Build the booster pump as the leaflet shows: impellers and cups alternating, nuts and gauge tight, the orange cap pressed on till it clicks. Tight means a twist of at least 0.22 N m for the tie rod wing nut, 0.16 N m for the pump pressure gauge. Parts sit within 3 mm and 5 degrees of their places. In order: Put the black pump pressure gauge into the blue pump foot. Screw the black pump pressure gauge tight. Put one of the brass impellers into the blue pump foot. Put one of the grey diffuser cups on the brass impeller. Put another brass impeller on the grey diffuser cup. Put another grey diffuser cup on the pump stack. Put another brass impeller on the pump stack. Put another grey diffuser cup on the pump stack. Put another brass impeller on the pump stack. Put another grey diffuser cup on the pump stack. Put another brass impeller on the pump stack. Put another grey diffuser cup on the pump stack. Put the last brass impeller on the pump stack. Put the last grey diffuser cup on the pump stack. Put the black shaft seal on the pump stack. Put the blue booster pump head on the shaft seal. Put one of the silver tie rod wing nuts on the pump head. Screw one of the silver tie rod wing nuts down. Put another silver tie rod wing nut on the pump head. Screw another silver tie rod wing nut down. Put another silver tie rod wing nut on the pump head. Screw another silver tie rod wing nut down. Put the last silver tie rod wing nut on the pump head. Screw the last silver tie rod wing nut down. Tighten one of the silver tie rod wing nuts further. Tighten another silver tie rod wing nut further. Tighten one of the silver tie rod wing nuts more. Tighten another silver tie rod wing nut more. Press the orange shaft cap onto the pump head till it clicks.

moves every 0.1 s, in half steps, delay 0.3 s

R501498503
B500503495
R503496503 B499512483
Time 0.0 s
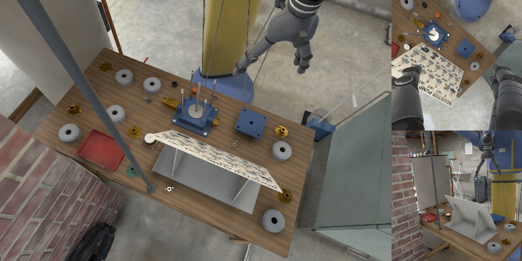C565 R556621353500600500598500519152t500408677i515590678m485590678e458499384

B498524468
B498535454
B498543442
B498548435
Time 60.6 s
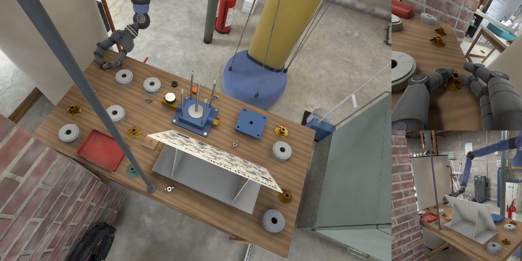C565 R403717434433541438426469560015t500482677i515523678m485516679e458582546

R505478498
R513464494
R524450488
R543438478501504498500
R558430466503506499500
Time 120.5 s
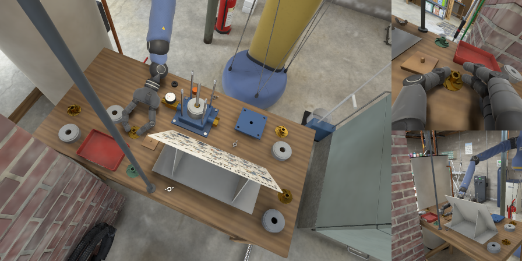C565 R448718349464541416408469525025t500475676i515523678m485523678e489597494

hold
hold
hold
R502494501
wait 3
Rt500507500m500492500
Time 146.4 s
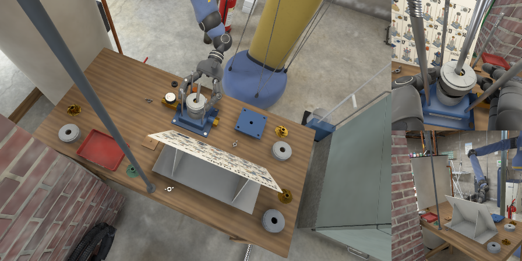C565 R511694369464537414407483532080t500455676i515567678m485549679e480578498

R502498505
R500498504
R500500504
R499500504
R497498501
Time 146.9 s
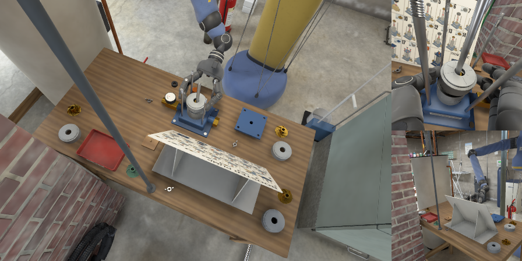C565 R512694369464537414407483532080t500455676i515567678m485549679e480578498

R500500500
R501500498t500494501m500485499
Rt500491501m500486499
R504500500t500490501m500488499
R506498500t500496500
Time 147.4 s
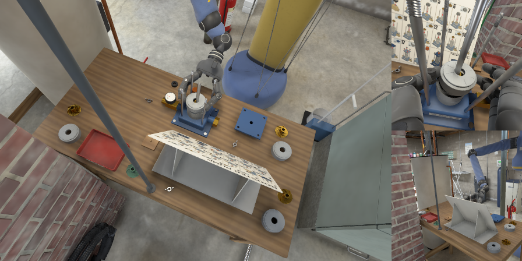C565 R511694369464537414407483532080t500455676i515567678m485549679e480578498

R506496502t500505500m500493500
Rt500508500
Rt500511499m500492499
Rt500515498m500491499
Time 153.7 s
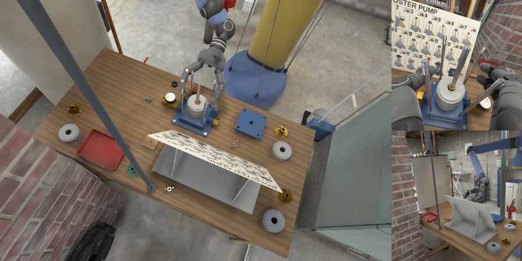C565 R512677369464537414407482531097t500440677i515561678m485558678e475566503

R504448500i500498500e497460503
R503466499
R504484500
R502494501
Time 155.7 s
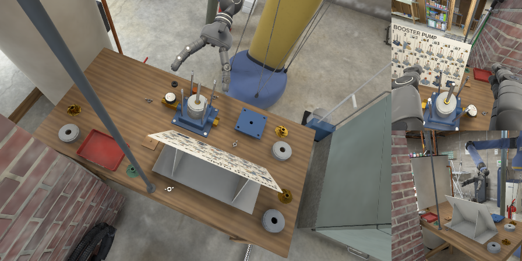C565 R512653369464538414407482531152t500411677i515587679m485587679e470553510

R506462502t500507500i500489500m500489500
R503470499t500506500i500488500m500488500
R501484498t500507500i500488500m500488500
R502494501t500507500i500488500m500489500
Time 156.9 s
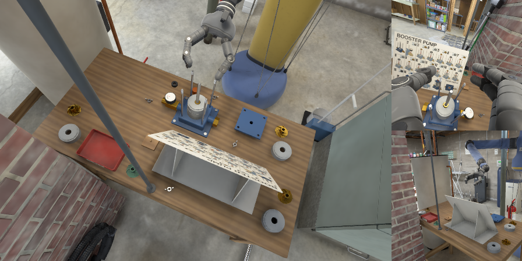C565 R512642368465537414406482531074t500444677i515540671m485540671e468549513

Rt500512484i500495499m500495499 B536487540
Rt500512488i500497500m500497500 B540486545
Rt500509494 B542485547
Rt500507498 B543485548
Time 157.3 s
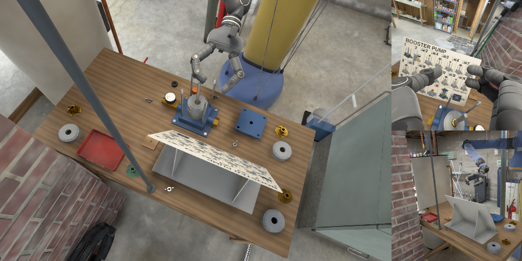C565 R520643349472538412404482522046t500459668i515528660m485528660e464550493

Rt500495504i500498500m500498500 B542485546
Rt500501501i500494498m500494498 B539486543
Rt500504499i500501500m500500499 B533489537
Ri500502500m500502500 B527491530
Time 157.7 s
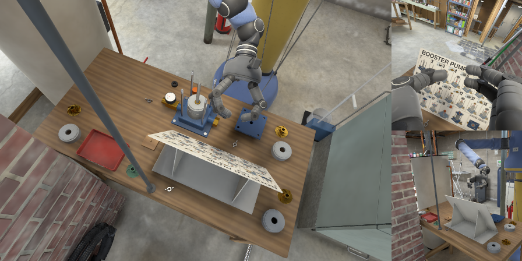C565 R537643321485538409402482508033t500470659i515526660m485526660e460550456

B520493522
B511496513
hold
hold
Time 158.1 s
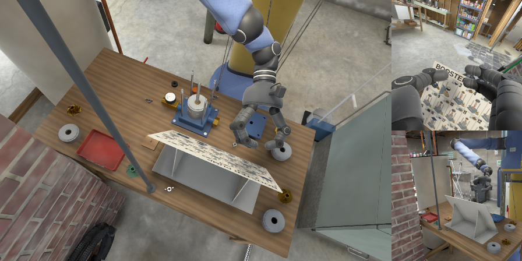C565 R551643301495538408402482498030t500472659i515526660m485525659e461549425

hold
hold
hold
R503492499
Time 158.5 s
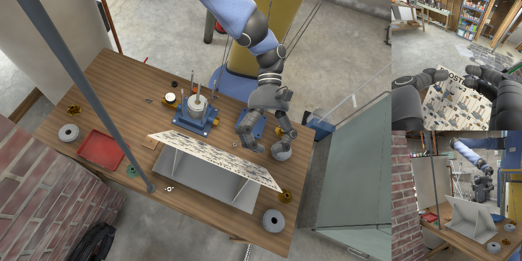C565 R554642300496537407402482497031t500473659i515526660m485526660e462549419

R505482504
R512484513505502498500
R522494521511502493500
R531512531521504491500
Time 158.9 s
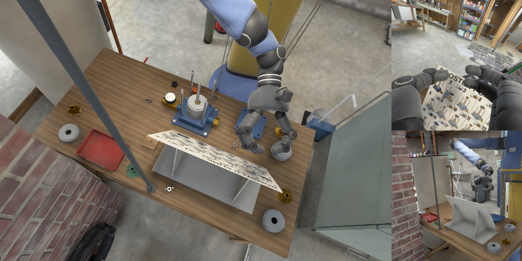C565 R554641299496538407402482497031t500473659i515526660m485526660e462549420

R541530539526506488500
R552554550533508487500
R558570556537510486500
R561578559540514485500
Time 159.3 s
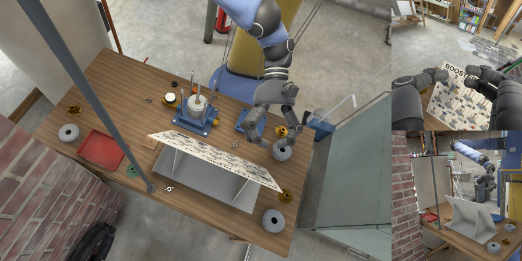C565 R559643304497548412401488497031t500473659i515526660m485526660e461553420

R564582563542514486500
R564584563541516488500e569540453
R565584561541516488500e570534456
R565586561543516488500e572544461
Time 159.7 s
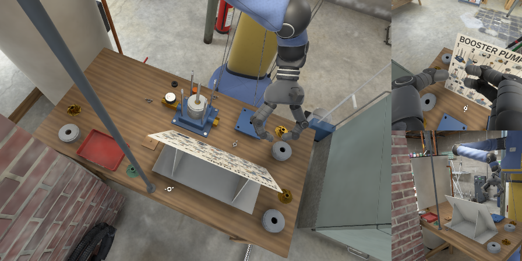C565 R571660317498569428400500503031t500473659i515526660m485526660e469565414

R565586561542518490500e569546464
R564586563542518490500
R567584561543518493500e578524463
R563582560541518494500e581506462
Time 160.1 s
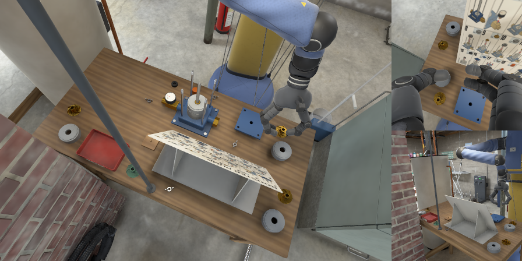C565 R584679331499588452401507516031t500473659i515526660m485526660e483574405

R560578555538518495500e582504465
R552568550534514496500e569522477
R541552539527510497500
R528536528520508499500
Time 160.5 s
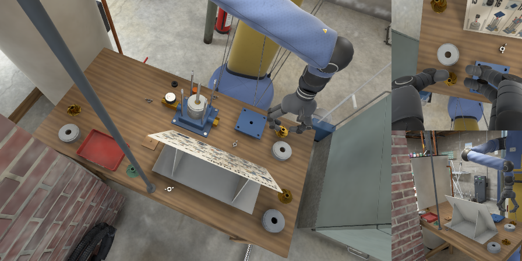C565 R597699345499598480405505531031t500473659i515526660m485526660e500580398

R519522518513506499500
R510508508
hold
hold
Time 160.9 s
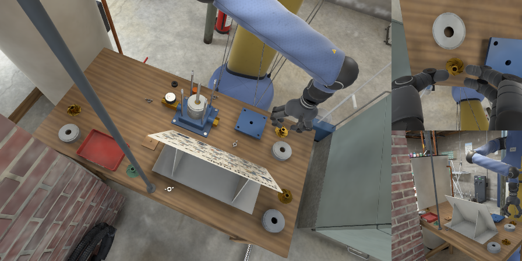C565 R605709352500600499408500539031t500473659i515526660m485526660e511585394

hold
hold
R502500501
hold
R502498501
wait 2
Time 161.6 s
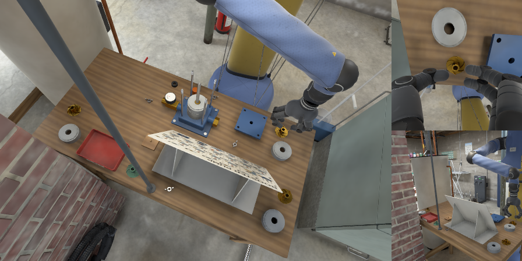C565 R606710353500600500408500540031t500473659i515526660m485526660e513587394

R504504501
R504512501
R505526504
R505536504
R507542505
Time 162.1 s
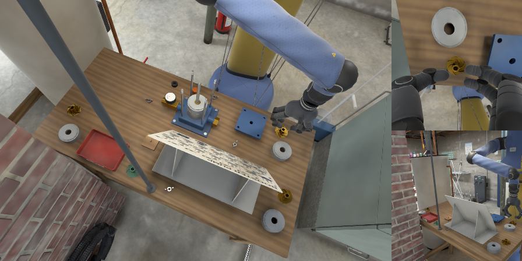C565 R606711353500600500408500540031t500473659i515526660m485526660e513587394

R506540502
R505530504
R503516503
R502504501
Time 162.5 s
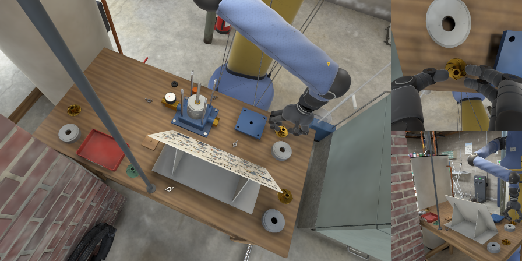C565 R606720353500600500408500540031t500473659i515526660m485526660e515592395

R502500501
hold
Rt500499500
Rt500503500i500496500m500496500
Rt500504500
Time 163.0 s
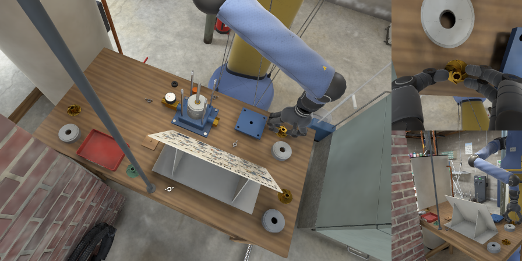C565 R607723353500600500408500540030t500473659i515526660m485526660e516595395

Rt500504500i500496500m500496500
Rt500503500i500496500m500496500
Ri500496501m500496501
Rt500503501i500496501m500496501
Rt500503500i500496500m500496500
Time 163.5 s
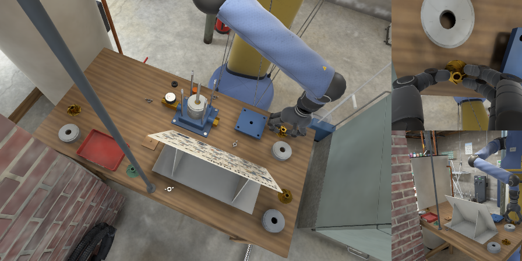C565 R607723353500600500408500540023t500476658i515523659m485522659e516595395

Rt500499500i500495500m500495500
Ri500495500m500495500
Ri500495500m500495500
Ri500495500m500495500
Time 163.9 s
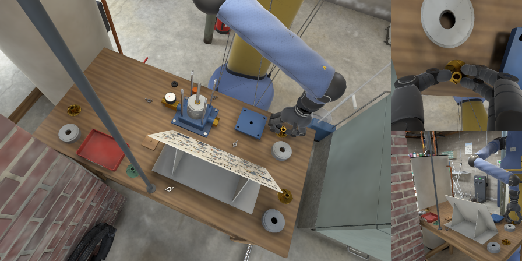C565 R607723353500600500408500540016t500479659i515518660m485518660e516595395

Ri500495500m500501500
Ri500495500
Rt500504500i500500499m500499500
Rt500506499i500499499m500496499
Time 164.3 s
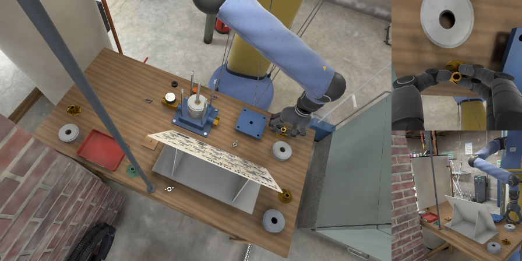C565 R607723353500600500408500540012t500477658i515512660m485513660e516595395

Rt500507497i500498498m500495498
Rm500495498
Rt500506498i500496498m500494498
hold
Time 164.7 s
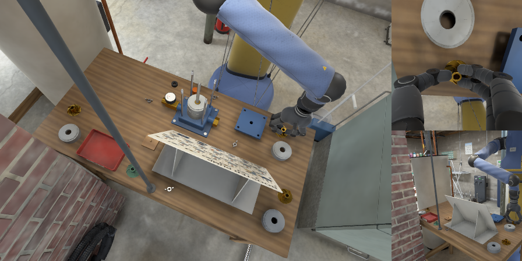C565 R607723353500600500408500540009t500479658i515511660m485513660e516595395

R501490503
R501480503
R492464503499500502500
R479450505
R460434509
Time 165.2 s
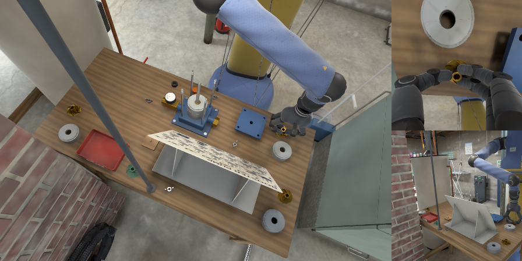C565 R607723353500600500408500540008t500480658i515510660m485512660e516594395

R443424510e443432504
R432422511e441410503
R425428512501500503500e435424514
R417428516e426444526
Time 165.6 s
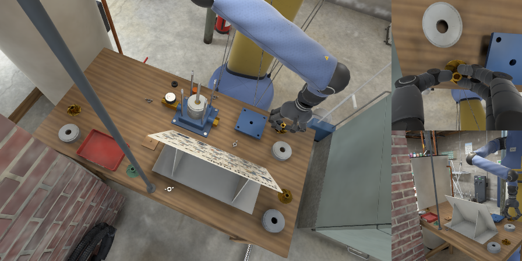C565 R601713354499600500408500540008t500480658i515510660m485512660e509588396

R410424517501500503500e416442535
R406420516
R406420516501500503500
R406420518501500503500
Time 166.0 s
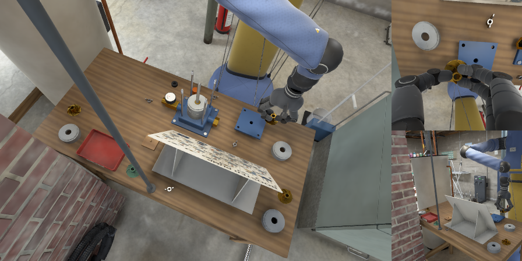C565 R582695357499600499408499539008t500480658i515510660m485512660e489568401

R406420516501500503500
R406420516
R406422516501500503500
R404428517e434450563
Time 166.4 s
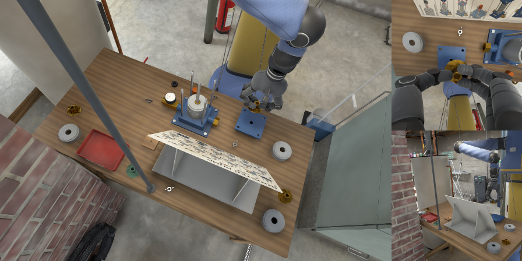C565 R563680360498600498408499539008t500480658i515510660m485512660e475559409

R404434517501500503500e437452564
R402450516500500504500e444446562
R401468518e459422557
R413484516e470418551
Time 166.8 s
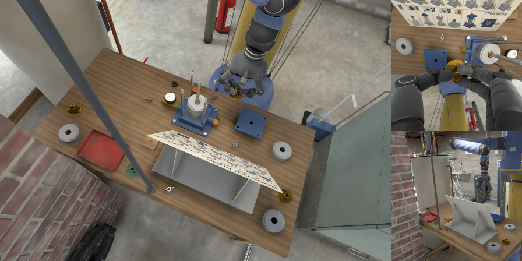C565 R542664364497600498408498539008t500480658i515510660m485512660e459547422

R427494513e477442543
R447502510e482476530
R466502506499500502500
R483500504
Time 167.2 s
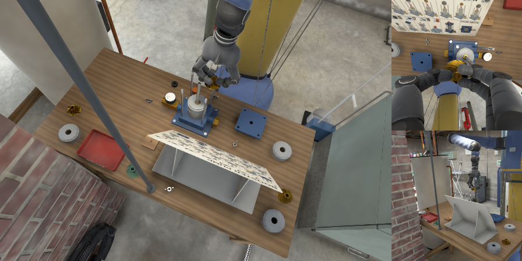C565 R520657367495600498408497539008t500480658i515510660m485512660e449532435

hold
Rm500493496
hold
hold
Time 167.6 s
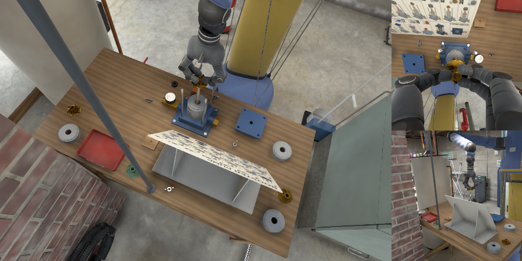C565 R511658368495600498408496539008t500480658i515510660m485512660e446528441

hold
hold
R504496501
hold
